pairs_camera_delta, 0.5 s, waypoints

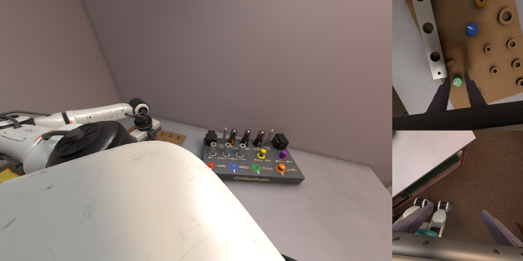R 352 311 9, 0 77 64, 47 57 -68, 128. L -218 112 665, 0 77 64, 53 -54 65, 37. Base. Head 62 40. Camera 1337, 0 -77 -64

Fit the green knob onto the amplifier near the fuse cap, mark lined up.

R: position x=+0 y=+0 z=+0 | L: position x=+0 y=+0 z=+0 grip=-37 | base forward=+0 left=+0 turn_left=+0.0
